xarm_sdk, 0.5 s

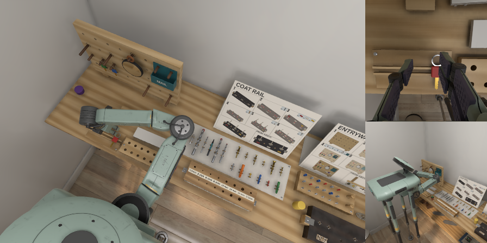R 510 323 79, 19 1 -98, 2 -100 0, 44. Base. Camera 278 -110 1100, 39 11 -92, 43 -90 7
arm.set_servo_cartesian([510.0, 322.7, 78.6, -179.9, -11.1, 1.3])
arm.set_gripper_position(315)
base.move(0.0, 0.0, 0.0)

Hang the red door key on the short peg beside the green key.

arm.set_servo_cartesian([484.1, 295.6, 69.7, -180.0, -0.2, 1.1])
